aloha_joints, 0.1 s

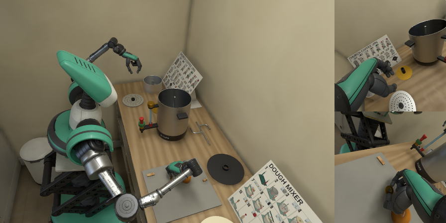R joints 59 66 -42 95 111 -96 -87, 457 -304 21, 0 -1 -100, -37 93 0, 12, tips 17 28 106, 18 65 108, 6 44 65, -10 41 58, -21 41 53. L joints 138 107 -81 122 108 -84 16, 395 375 284, 8 -25 -96, -98 14 -12, 25, tips 15 -27 124, 23 -66 126, 6 -67 125, -10 -40 66, -21 -39 60. Torso joints 144. Base. Camera 166 -917 1034, 27 72 -64, 95 -30 6
[2.412, 1.861, -1.416, 2.123, 1.882, -1.460, 0.288, 0.26, 0.015, -0.027, 0.124, 0.023, -0.066, 0.126, 0.006, -0.067, 0.125, -0.010, -0.040, 0.066, -0.021, -0.039, 0.060, 1.038, 1.160, -0.731, 1.658, 1.933, -1.680, -1.525, 0.12, 0.017, 0.028, 0.106, 0.018, 0.065, 0.108, 0.006, 0.044, 0.065, -0.010, 0.041, 0.058, -0.021, 0.041, 0.053, 0.144, 0.000, 0.000, 0.000]

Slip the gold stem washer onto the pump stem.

[2.412, 1.861, -1.417, 2.123, 1.882, -1.460, 0.288, 0.26, 0.015, -0.027, 0.124, 0.023, -0.067, 0.125, 0.006, -0.067, 0.125, -0.010, -0.040, 0.066, -0.021, -0.039, 0.059, 1.040, 1.159, -0.730, 1.658, 1.934, -1.683, -1.522, 0.08, 0.017, 0.029, 0.105, 0.018, 0.061, 0.106, 0.006, 0.045, 0.064, -0.010, 0.042, 0.057, -0.021, 0.041, 0.052, 0.144, 0.000, 0.000, 0.000]
